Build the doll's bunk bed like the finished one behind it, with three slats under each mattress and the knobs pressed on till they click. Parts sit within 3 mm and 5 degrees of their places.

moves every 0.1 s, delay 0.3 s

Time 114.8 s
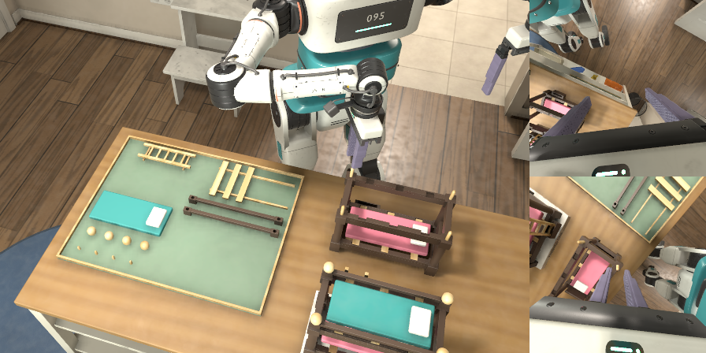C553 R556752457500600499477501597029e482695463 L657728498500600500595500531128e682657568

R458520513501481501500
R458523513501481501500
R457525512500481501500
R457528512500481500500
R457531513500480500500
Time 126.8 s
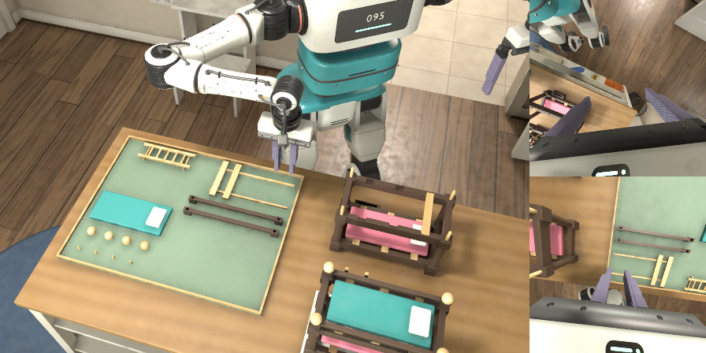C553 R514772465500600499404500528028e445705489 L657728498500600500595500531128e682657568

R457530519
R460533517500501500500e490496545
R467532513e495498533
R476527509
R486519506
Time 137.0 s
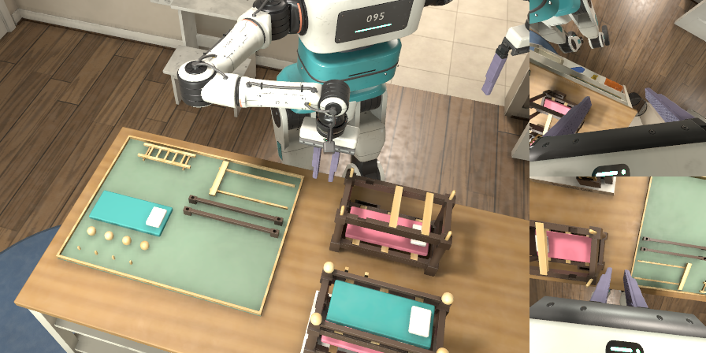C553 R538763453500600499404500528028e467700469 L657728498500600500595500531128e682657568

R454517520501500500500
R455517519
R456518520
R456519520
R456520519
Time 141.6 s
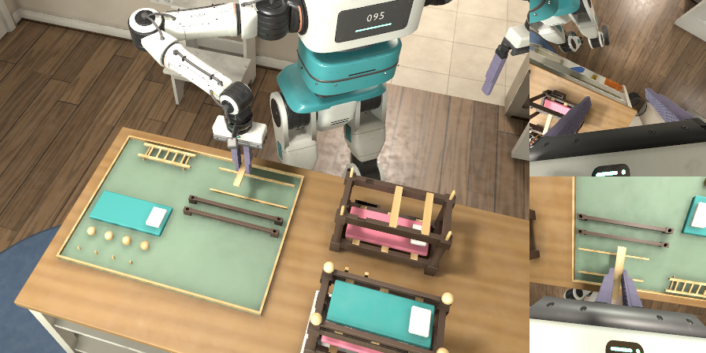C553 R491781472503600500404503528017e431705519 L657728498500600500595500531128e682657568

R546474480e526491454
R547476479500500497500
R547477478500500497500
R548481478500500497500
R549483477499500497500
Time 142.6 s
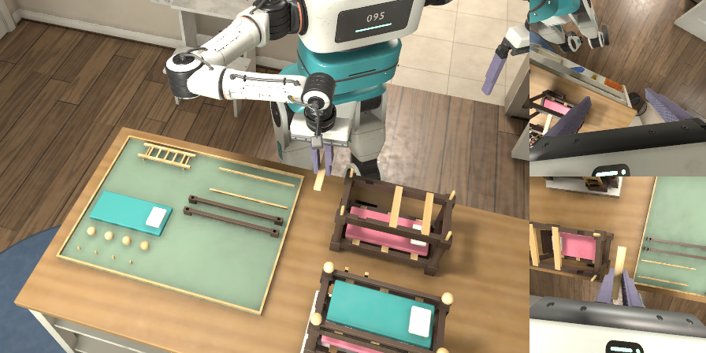C553 R542756450513599500405512528017e463698472 L657728498500600500595500531128e682657568

R526523487499501497500
R515521492499500498500
R507515496
R502508498
hold
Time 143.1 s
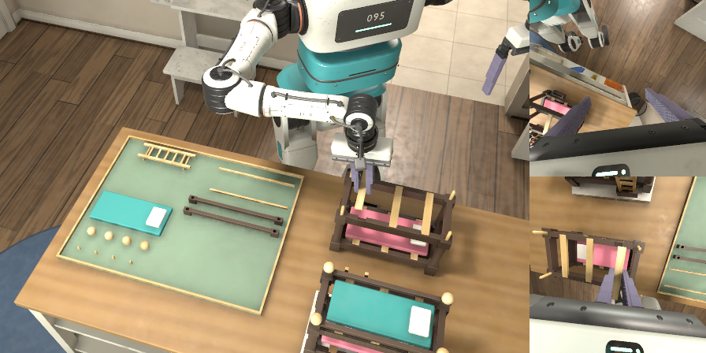C553 R565762440517599499406516529017e482699462 L657728498500600500595500531128e682656568

R500501500
hold
hold
hold
hold
R500501500
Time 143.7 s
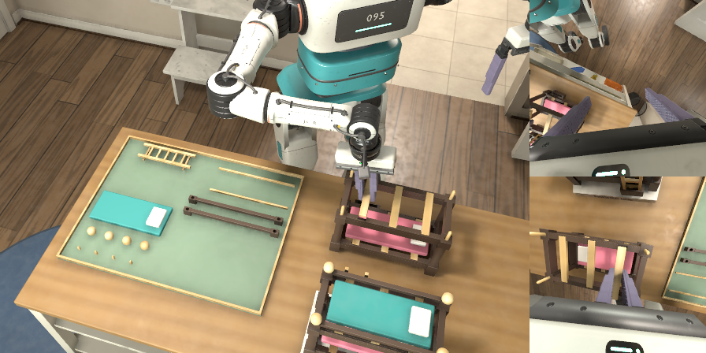C553 R567766439518598499406517528017e483701461 L657728498500600500595500531128e682657568

R500503500
R500505500
R500506500
R500505500
R499503499
R499501498
R500501498498500501500
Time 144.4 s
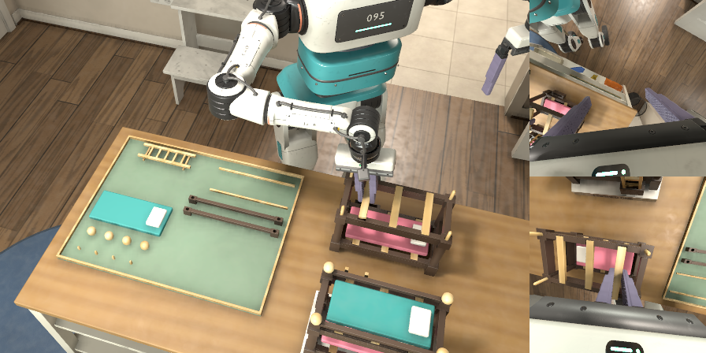C553 R567768439517598499406517528017e483702461 L657728498500600500595500531128e682657568

R500501499497500501500
R499501500
R498500501500500502500
R498501501501500506500
R499502501502500509500
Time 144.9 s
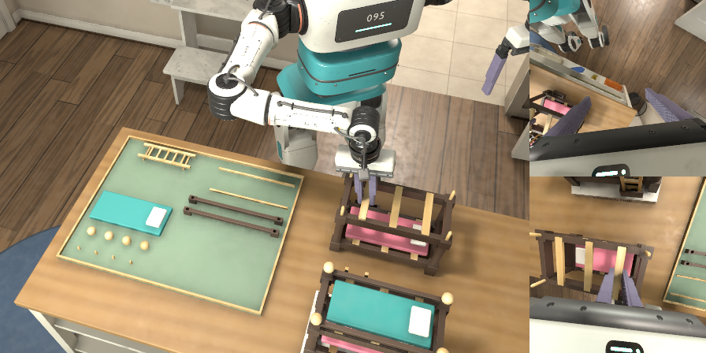C553 R567769438517599496405517528017e483702461 L657728498500600500595500531128e682657568

R500503501503500509500
R501504500502500507500
R501505500501500506500
R501504500501500504500
R500501500
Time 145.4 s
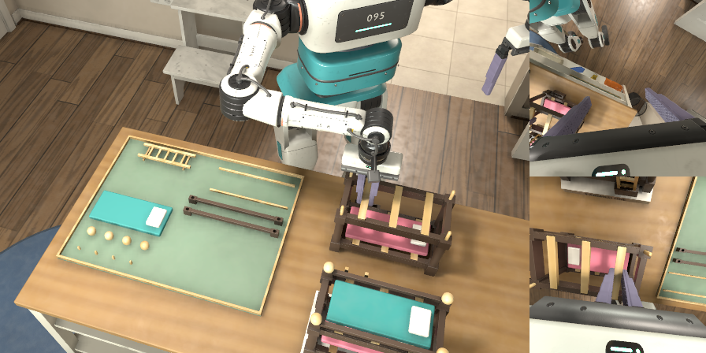C553 R566770438505600499404505528017e490701460 L657728498500600500595500531128e682657568

hold
hold
R500501500500500500511
hold
hold
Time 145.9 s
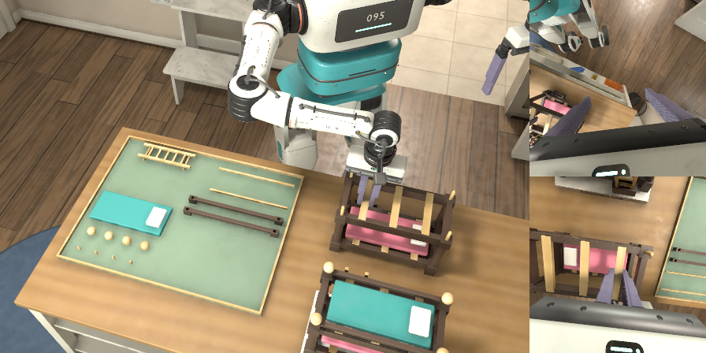C553 R566771438500600500404500528017e494701459 L657728498500600500595500531128e682657568

hold
hold
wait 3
R499486500
R495472501500502500500e496484502
R482464502500505500500
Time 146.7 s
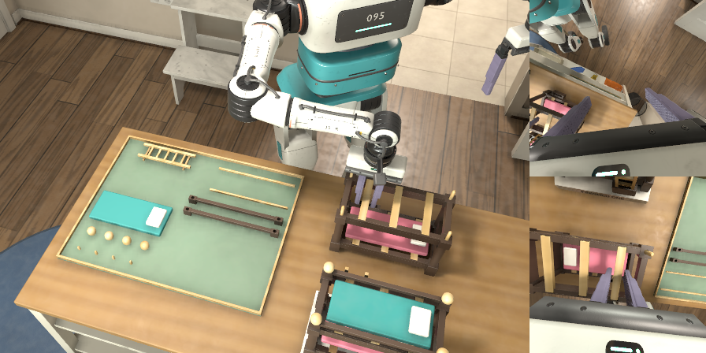C553 R566771438500600500404500528028e494701459 L657728498500600500595500531128e682657568

R468464503500509500540
R455473504501513500540
R448484505501515500540
R446493505500516500540e454499521
R445499506500516501540e454500525
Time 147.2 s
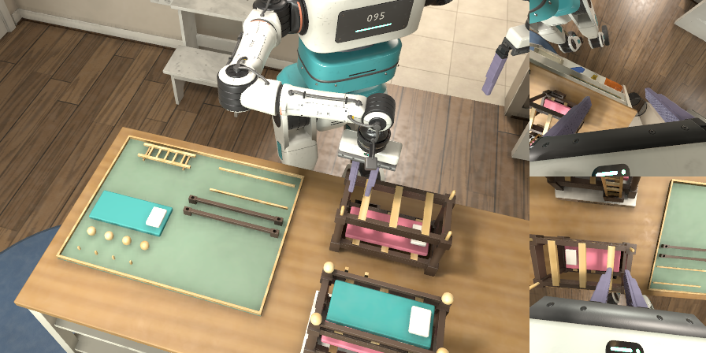C553 R559757439500600500406500535028e487695461 L657729498500600500595500531128e682657568

R445504506501516501540
R445507505501516500540
R445509505501516500500
R445510505500516501500
R446512505500515501500
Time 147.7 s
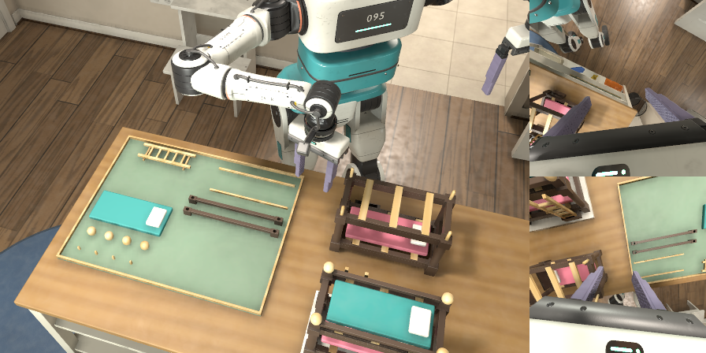C553 R530754442500600500421500561068e462695473 L657728498500600500595500531128e682657568

R446513505500515501500
R446514505501516501500
R447515505501516501500
R447516505500515501500
R447517505500515500500
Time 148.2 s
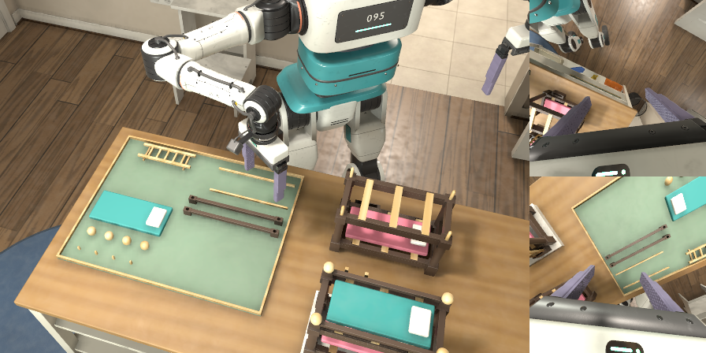C553 R500760444501600500442501582107e443702492 L657728498500600500595500531128e682657568

R448517505500515500500
R448518505500515501500
R448519505500515501500e494506527
R448519505500515501500e495506524
R449519504499515500500e497504520
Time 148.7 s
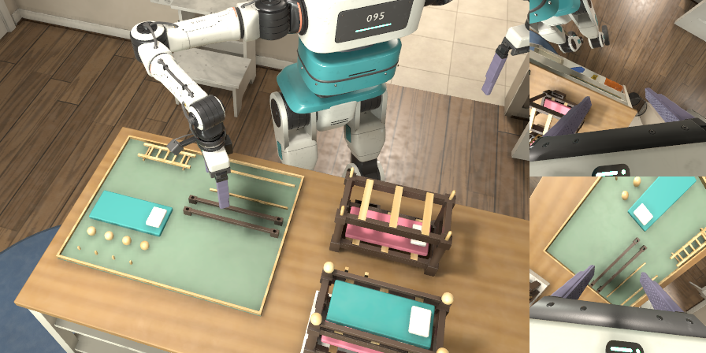C553 R471768447501600501468500595107e433706512 L657728498500600500595500531128e682657568

R449520504499515501500e498502516
R448522505500515501500e498501512
R449523505500515501500e499500506
R450524505500515501500e500500502
R452523504500514501500e501501498
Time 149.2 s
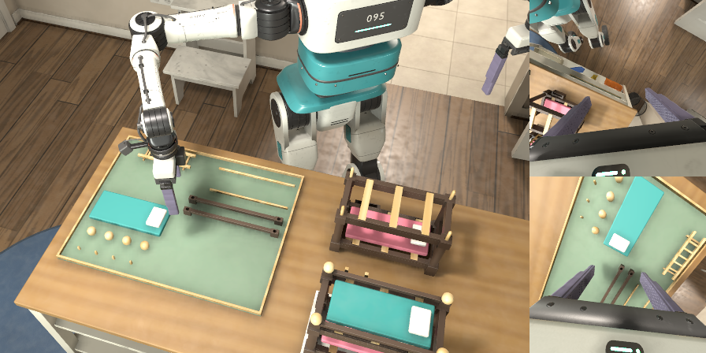C553 R443779449501600500496500600107e431708523 L657728498500600500595500531128e682657568

R459521503499511500500
R468519502499509500500
R479513502500506501500
R490507501500503501500
R497503500
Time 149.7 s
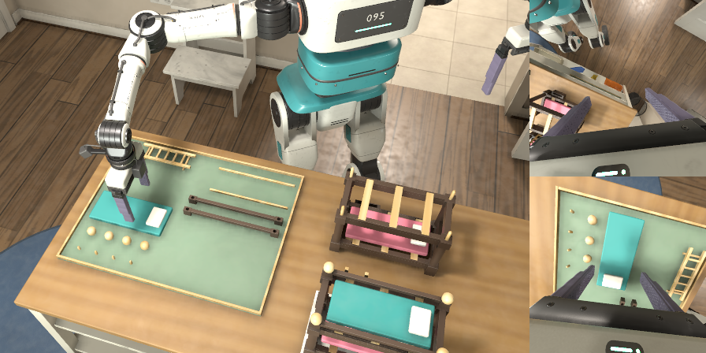C553 R419791452501600500521499598107e431708523 L657728498500600500595500531128e682657568

R499500500
hold
R500500500
hold
hold
